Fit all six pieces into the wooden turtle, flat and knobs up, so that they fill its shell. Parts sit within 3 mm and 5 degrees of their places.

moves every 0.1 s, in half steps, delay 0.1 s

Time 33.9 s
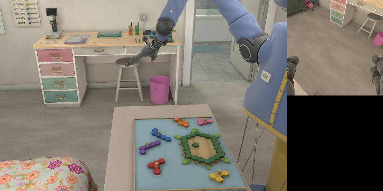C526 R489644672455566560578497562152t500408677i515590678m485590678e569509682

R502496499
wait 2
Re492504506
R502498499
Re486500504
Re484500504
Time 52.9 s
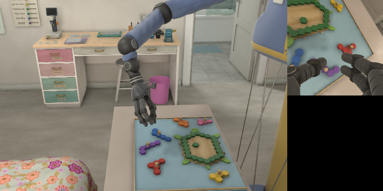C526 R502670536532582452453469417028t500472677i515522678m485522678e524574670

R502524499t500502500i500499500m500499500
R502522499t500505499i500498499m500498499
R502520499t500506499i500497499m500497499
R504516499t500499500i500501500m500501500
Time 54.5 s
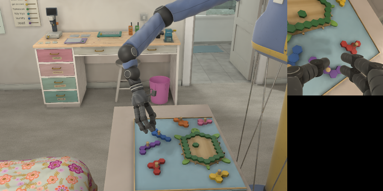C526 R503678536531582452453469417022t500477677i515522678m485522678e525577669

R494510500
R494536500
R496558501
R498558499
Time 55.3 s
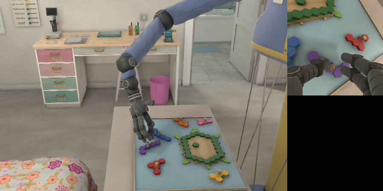C526 R500691536532582452453469417022t500477677i515522678m485522678e526582665

hold
R501500498
R502506499
R502516499
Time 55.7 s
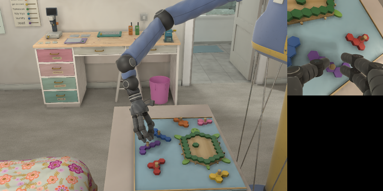C526 R501691536531582452453469417022t500477677i515522678m485522678e526582665

R502520501
R502516499
R504510499
R502508499
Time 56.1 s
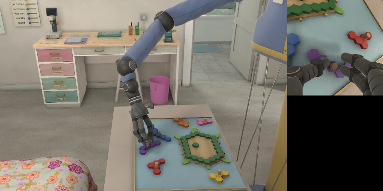C526 R501695536531582452453469417022t500477677i515522678m485522678e526584664

R502510499
R502508499
R502508499
R502508499t500497501
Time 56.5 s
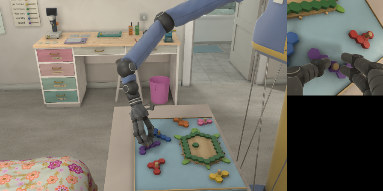C526 R501697536532582452453469417020t500480676i515522678m485522678e526585663

hold
Rt500495502
Rt500494503
R502504499t500493503
R502496499t500492503
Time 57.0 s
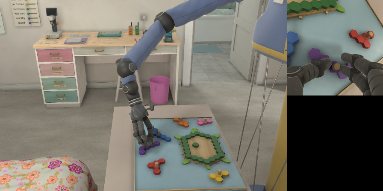C526 R500697536532582452453470417019t500481675i515522678m485522678e526585663

R502488499t500499502i500496500m500496500
Rt500503501i500495500m500495500
hold
R504500501t500506499i500495500m500495500
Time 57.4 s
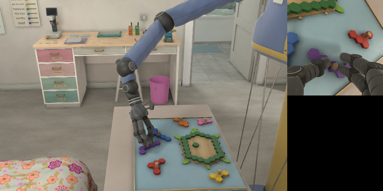C526 R500696536531582452453469417013t500482677i515517678m485517678e526584664

R502502501t500506500i500495500m500495500
Rt500505500i500495500m500495500
Rt500499500i500495500m500500499
Ri500495500m500500499
